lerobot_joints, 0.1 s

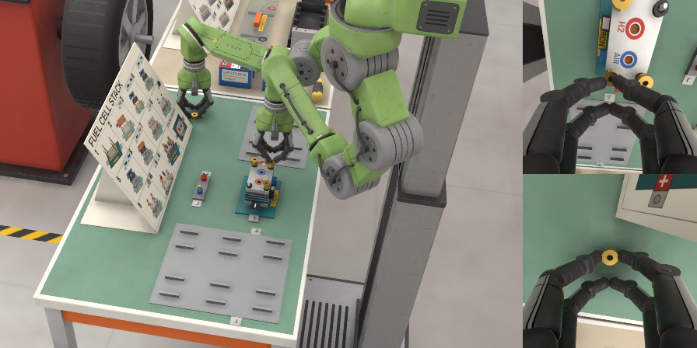R joints 6 5 23 73 136 125 115, 509 -242 14, 1 1 -100, 97 26 1, 15, tips 18 -15 147, 18 16 147, -18 6 143, -18 -8 144. L joints -49 -44 60 96 121 146 -4, 250 0 100, 0 0 -100, 99 10 0, 5, tips 20 9 145, 18 -11 144, -18 -5 144, -18 5 144. Torso joints 820. Base. Camera 117 1385 1296, 8 -73 -67, -99 -16 5
{"right_j1.pos": 6.1, "right_j2.pos": 4.6, "right_j3.pos": 23.2, "right_j4.pos": 72.8, "right_j5.pos": 136.5, "right_j6.pos": 125.0, "right_j7.pos": 115.0, "right_grip.pos": 12, "right_thumb_x.pos": 18.5, "right_thumb_y.pos": -15.1, "right_thumb_z.pos": 147.0, "right_index_x.pos": 18.4, "right_index_y.pos": 16.0, "right_index_z.pos": 147.0, "right_middle_x.pos": -18.4, "right_middle_y.pos": 5.9, "right_middle_z.pos": 143.2, "right_ring_x.pos": -18.4, "right_ring_y.pos": -8.4, "right_ring_z.pos": 144.0, "left_j1.pos": -49.2, "left_j2.pos": -44.0, "left_j3.pos": 60.3, "left_j4.pos": 95.6, "left_j5.pos": 121.1, "left_j6.pos": 146.3, "left_j7.pos": -3.8, "left_grip.pos": 4, "left_thumb_x.pos": 20.4, "left_thumb_y.pos": 9.4, "left_thumb_z.pos": 144.9, "left_index_x.pos": 18.4, "left_index_y.pos": -11.5, "left_index_z.pos": 144.2, "left_middle_x.pos": -18.4, "left_middle_y.pos": -5.4, "left_middle_z.pos": 143.8, "left_ring_x.pos": -18.4, "left_ring_y.pos": 5.1, "left_ring_z.pos": 143.9, "t1.pos": 820.2, "forward.pos": 0.0, "left.pos": 0.0, "turn_left.pos": 0.0}

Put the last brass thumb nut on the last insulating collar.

{"right_j1.pos": 6.1, "right_j2.pos": 4.9, "right_j3.pos": 23.2, "right_j4.pos": 72.6, "right_j5.pos": 136.4, "right_j6.pos": 125.2, "right_j7.pos": 115.0, "right_grip.pos": 0, "right_thumb_x.pos": 18.5, "right_thumb_y.pos": -7.1, "right_thumb_z.pos": 144.0, "right_index_x.pos": 18.4, "right_index_y.pos": 3.8, "right_index_z.pos": 142.8, "right_middle_x.pos": -18.4, "right_middle_y.pos": 4.4, "right_middle_z.pos": 143.2, "right_ring_x.pos": -18.4, "right_ring_y.pos": -7.0, "right_ring_z.pos": 143.6, "left_j1.pos": -48.7, "left_j2.pos": -44.8, "left_j3.pos": 58.6, "left_j4.pos": 96.3, "left_j5.pos": 124.8, "left_j6.pos": 142.1, "left_j7.pos": -10.8, "left_grip.pos": 0, "left_thumb_x.pos": 18.4, "left_thumb_y.pos": -6.1, "left_thumb_z.pos": 137.9, "left_index_x.pos": 18.4, "left_index_y.pos": 11.9, "left_index_z.pos": 133.4, "left_middle_x.pos": -18.4, "left_middle_y.pos": 13.4, "left_middle_z.pos": 133.3, "left_ring_x.pos": -18.4, "left_ring_y.pos": -12.5, "left_ring_z.pos": 134.2, "t1.pos": 819.2, "forward.pos": -0.1, "left.pos": 0.0, "turn_left.pos": 0.0}
